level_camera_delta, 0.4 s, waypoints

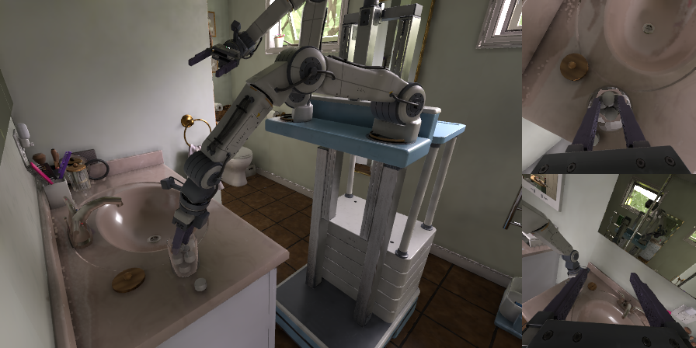R -161 9 801, -42 30 -86, -89 -33 32, 80. L -210 430 532, -37 92 14, 34 0 94, 32. Camera 1382, 0 40 92, 100 0 0

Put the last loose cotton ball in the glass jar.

R500500500 L502490500499502500500
